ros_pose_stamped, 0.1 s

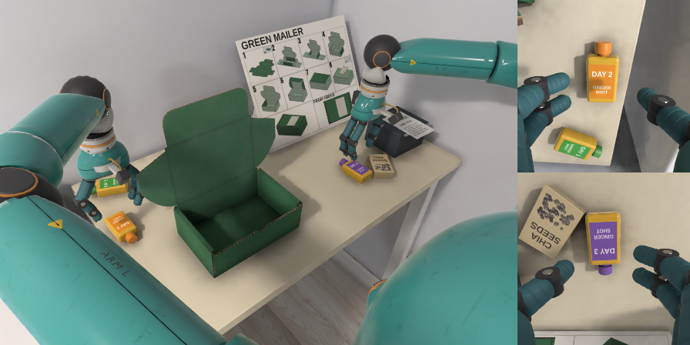R 490 -365 83, 0 0 -100, -1 100 0, 54, tips 0 -36 145, 12 35 146, -12 35 146. L 653 179 86, 1 1 -100, -6 100 1, 62, tips 0 40 145, 12 -39 146, -12 -39 147. Base. Camera 62 297 617, 60 -49 -64, -62 -78 2
right_pose: {position: {x: 0.4902, y: -0.3652, z: 0.0827}, orientation: {x: 0.007, y: -1.000, z: -0.002, w: 0.001}}
right_gripper: {position: 0.0541}
right_thumb: {thumb_x: 0.0000, thumb_y: -0.0364, thumb_z: 0.1452}
right_index: {index_x: 0.0115, index_y: 0.0348, index_z: 0.1461}
right_middle: {middle_x: -0.0115, middle_y: 0.0349, middle_z: 0.1461}
left_pose: {position: {x: 0.6530, y: 0.1791, z: 0.0858}, orientation: {x: -0.031, y: 0.999, z: 0.007, w: 0.005}}
left_gripper: {position: 0.0616}
left_thumb: {thumb_x: 0.0000, thumb_y: 0.0400, thumb_z: 0.1452}
left_index: {index_x: 0.0115, index_y: -0.0386, index_z: 0.1464}
left_middle: {middle_x: -0.0115, middle_y: -0.0387, middle_z: 0.1465}
base: {forward: 0.0000, left: 0.0000, turn_left: 0.000}

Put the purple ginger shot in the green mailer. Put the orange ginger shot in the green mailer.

right_pose: {position: {x: 0.4910, y: -0.3658, z: 0.0547}, orientation: {x: -0.001, y: -1.000, z: -0.002, w: 0.001}}
right_gripper: {position: 0.0548}
right_thumb: {thumb_x: 0.0000, thumb_y: -0.0367, thumb_z: 0.1453}
right_index: {index_x: 0.0115, index_y: 0.0351, index_z: 0.1461}
right_middle: {middle_x: -0.0115, middle_y: 0.0352, middle_z: 0.1461}
left_pose: {position: {x: 0.6538, y: 0.1785, z: 0.0568}, orientation: {x: -0.036, y: 0.999, z: 0.008, w: 0.004}}
left_gripper: {position: 0.0621}
left_thumb: {thumb_x: 0.0000, thumb_y: 0.0402, thumb_z: 0.1452}
left_index: {index_x: 0.0115, index_y: -0.0391, index_z: 0.1461}
left_middle: {middle_x: -0.0115, middle_y: -0.0387, middle_z: 0.1466}
base: {forward: -0.0001, left: 0.0000, turn_left: 0.000}
